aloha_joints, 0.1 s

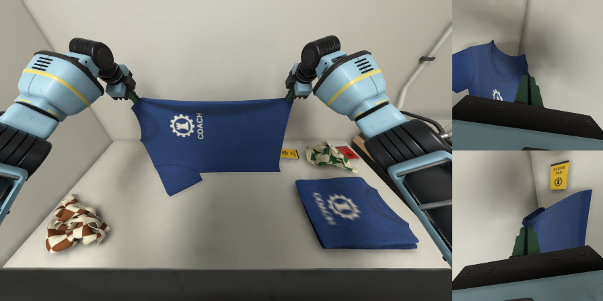R joints 92 22 -51 56 49 -85 -68, 702 -258 1197, 55 0 -83, -83 -2 -55, 4. L joints 94 33 -56 52 58 -81 -77, 698 374 1193, 55 2 -83, 84 1 55, 3. Torso joints 517. Base. Head 0 42. Camera 95 0 1449, 74 0 -67, 0 -100 0
[1.644, 0.575, -0.984, 0.914, 1.017, -1.407, -1.336, 0.03, 1.603, 0.391, -0.899, 0.985, 0.862, -1.492, -1.187, 0.03, 0.517, 0.000, 0.000, 0.000, 0.001, 0.732]

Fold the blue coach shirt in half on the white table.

[1.659, 0.586, -0.961, 0.939, 0.980, -1.321, -1.326, 0.00, 1.623, 0.396, -0.887, 1.009, 0.813, -1.412, -1.174, 0.01, 0.517, 0.000, 0.000, 0.000, -0.001, 0.732]
